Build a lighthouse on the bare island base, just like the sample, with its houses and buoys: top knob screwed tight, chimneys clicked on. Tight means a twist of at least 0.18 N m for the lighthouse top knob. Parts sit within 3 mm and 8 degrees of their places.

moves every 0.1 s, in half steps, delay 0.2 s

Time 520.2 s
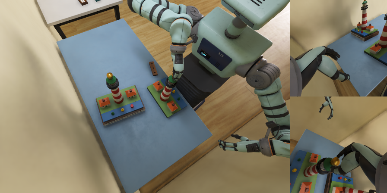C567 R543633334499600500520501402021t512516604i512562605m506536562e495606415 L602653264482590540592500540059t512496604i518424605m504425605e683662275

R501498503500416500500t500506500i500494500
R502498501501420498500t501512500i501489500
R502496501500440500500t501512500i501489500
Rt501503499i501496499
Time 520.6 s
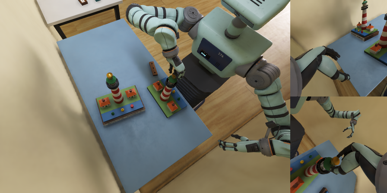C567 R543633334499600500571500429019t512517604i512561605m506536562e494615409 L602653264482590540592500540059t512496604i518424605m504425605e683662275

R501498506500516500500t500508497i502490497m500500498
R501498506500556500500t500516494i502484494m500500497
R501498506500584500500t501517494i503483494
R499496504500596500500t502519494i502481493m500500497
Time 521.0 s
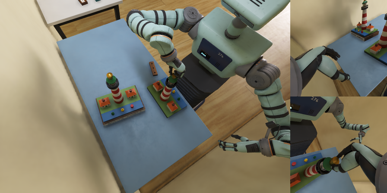C567 R543633333500600500584500445012t513522605i513556606m506536562e495617406 L602653263482590540592500540059t512496604i518424605m504425605e683662275

R501496503500600500500
R502496504500606500500t504518495m500500497
R502496504497608501500i503482494
R502496501497608501500
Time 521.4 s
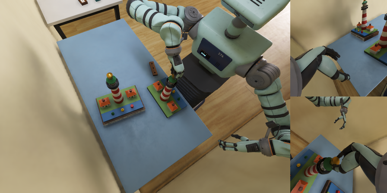C567 R543633334500600501520501402010t511523604i512555605m506536557e497602415 L602653264482590540592500540059t512496604i518424605m504425605e683662275

R502496501499608502500m500500497
R503496502499604502500
R502496501499600502500e573416444
R502496501499596502500t506519494m500501499
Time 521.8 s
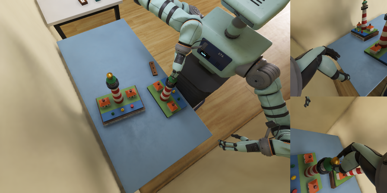C567 R543633334500600501451501413010t511523604i513555605m506536555e504586410 L602653264483590540592500540059t512496604i518424605m504425605e683662275

R502496501498574503500t503510498i501491498
R502496501499536502500t501500500i500501500m500500501
R500496500499512502500t500499500
Rt501498500i500501500
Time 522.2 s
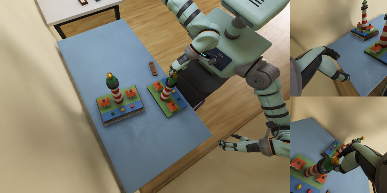C567 R543633334500600500407500462011t510523604i512555605m506537553e520570400 L602653264482590540592500540059t512496604i518424605m504425605e683662275

Rt501498500i500502500
R501498503500500500500t501498500i500503500
Rt502495500i500505500m500500503
Rt502496500m500500505
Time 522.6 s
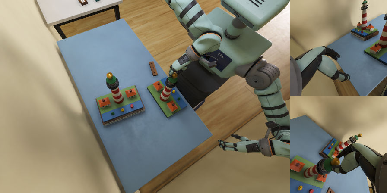C567 R543633334500600500406500467015t510520604i512557605m506537554e522569399 L602653264482590540592500540059t512496604i518424605m504425605e683662275

Rt502498500m499500505
R501496503500476500500m499500505
R501498503500438500500
R499498504500414500500m500500502
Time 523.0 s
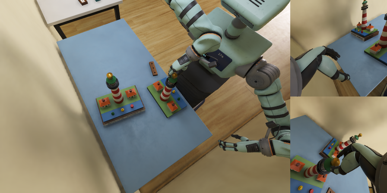C567 R543633334500600500406500467021t512516604i512562605m506536558e522569399 L602653264482590540592500540059t512496604i518424605m504425605e683662275

R498498506498404499500m500500501
R499498504498398499500e423608549
R499498502500394500500
R499498502500396500500
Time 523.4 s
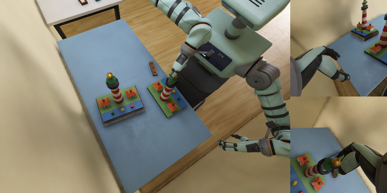C567 R543633334500600500440500420021t512516604i512563605m505536562e507583408 L602653264482590540592500540059t512496604i518424605m504425605e683662275

R501498503499398497500i500499500
R501498503499400497500t500506500i500494500
R499498502498406499500t501511500i501488500
R500496500498434499500t501511500i501488500
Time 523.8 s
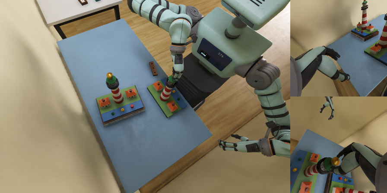C567 R543633334499600501515501401021t512516604i512562605m505536562e496603415 L602653264482590540592500540059t512496604i518424605m504425605e683662275

R502498501499472497500t500502500i500497499
R502498504501518498500t500508497i501491496m500500499
R502498504500560500500t500516494i502485494m500500497
R502498504500584500500t501518494i503483494
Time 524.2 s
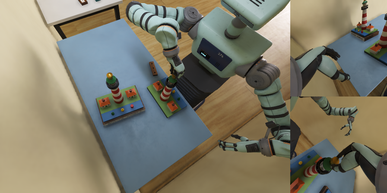C567 R543633333500600500559500419012t513521605i513556606m505536562e494612412 L602653264482590540592500540059t512496604i518424605m504425605e683662275

R499496504500596500500t503519494i503483494m500500497e518436505
R501496503500602500500m500500497
R503496502499604502500
R503496502499604502500m500500497
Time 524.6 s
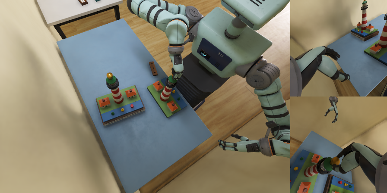C567 R543633334500600501506501400010t511523604i513555605m505536559e497601415 L602653264482590540592500540059t512496604i518424605m504425605e683662275

R503496502499604502500
R502496501499600502500
R502496501499594502500t505517495i502484495m500500498
R502496501499568502500t503508498i501492498m500500499
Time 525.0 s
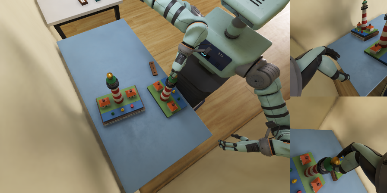C567 R543633334501600500433501425010t510523604i513555605m505536555e508581407 L602653264483590540592500540059t512496604i518424605m504425605e683662275

R500496500501532503500t501500500i501500500m500500501
Rt500499500i500501500
R501496503500502500500t501499500i500502500
Rt501499500i500502500
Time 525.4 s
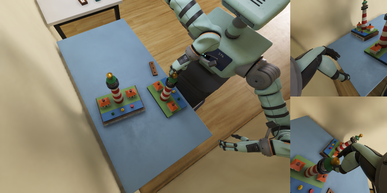C567 R543633334500600500406500466012t509522604i513556605m505536554e521569400 L602653264482590540592500540059t512496604i518424605m504425605e683662275

Rt501497500i500503500
Rt501496500i500503500
R501498503m500500501
Rt502498500i500502500m500500503
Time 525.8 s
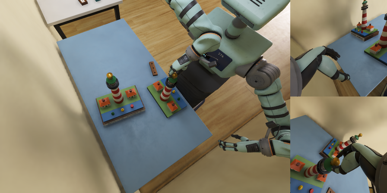C567 R543633334500600500406500467016t510519604i513559605m505536555e522569399 L602653264482590540592500540059t512496604i518424605m504425605e683662275

R501498503500484500500i500502500m500500505
R501498503500452500500m500500505e449544521
R499498504500428500500
R497498505498420499500t501499500m500500502
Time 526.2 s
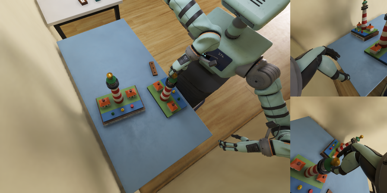C567 R543633333500600500413500451020t512516604i513562605m505536560e517573401 L603653264482590540592500540059t512496604i518424605m504425605e683662275

R498496503498416499500
R501496503500412500500
R502498501500412500500
R501498503498414499500
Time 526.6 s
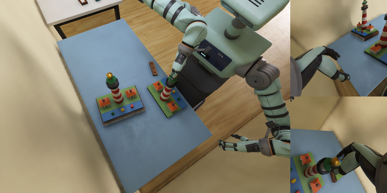C567 R543633334499600501459500409021t512516604i513562605m505536562e503589411 L602653264482590540592500540059t512496604i518424605m504425605e683662275

R501498503498418499500t500505500i499496500
R499498502498420499500t500510500i500490500e478568504
R499496502499440497500t500511500i500489500
Rt500503500i500496500
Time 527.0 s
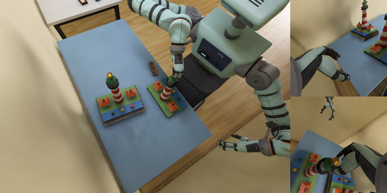C567 R543633334499600500522500402015t513520604i513558605m505536562e496604415 L602653264482590540592500540059t512496604i518424605m504425605e683662275

R501498503500512500500t500505499i501494498m500500499
R502498504500546500500t500512496i502488495m500500498
R501498503500570500500t501517495i503484494m500500497
R501498503500580500500
